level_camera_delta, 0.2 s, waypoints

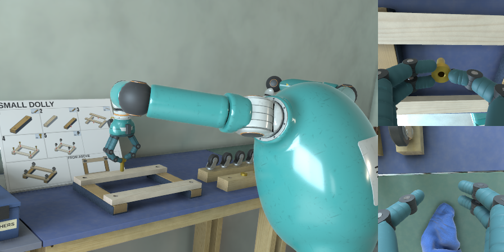R 340 401 1960, -21 96 -17, -65 -1 76, 47, tips 0 -32 146, 12 32 147, -12 32 146. L -186 432 1487, 5 100 3, 77 -5 63, 15, tips 0 18 129, 12 -13 131, -12 -15 131. Base. Camera 535, 2 19 98, 100 -9 0

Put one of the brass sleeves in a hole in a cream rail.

R501500500500500500499t500500500i500500500m500500500 L410500470500468501486t500481488i500517489m500518489 B500500500
